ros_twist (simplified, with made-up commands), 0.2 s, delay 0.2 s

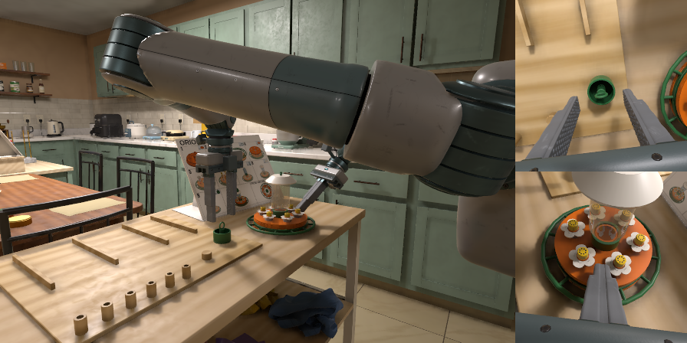R 639 -30 869, 15 70 -70, 98 -20 0, 0. L 628 262 905, 0 0 -100, 32 -95 0, 64. Base. Camera -90 626 1154, 82 -55 -17, -56 -83 0

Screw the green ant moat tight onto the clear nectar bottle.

right_twist: {linear: {x: 0.000, y: 0.000, z: 0.000}, angular: {x: 0.00, y: 0.00, z: 0.00}}
right_gripper: {position: 0.000}
left_twist: {linear: {x: -0.003, y: -0.003, z: -0.116}, angular: {x: 0.00, y: 0.00, z: 0.00}}
left_gripper: {position: 0.061}
cmd_vel: {linear: {x: 0.000, y: 0.000}, angular: {z: 0.00}}
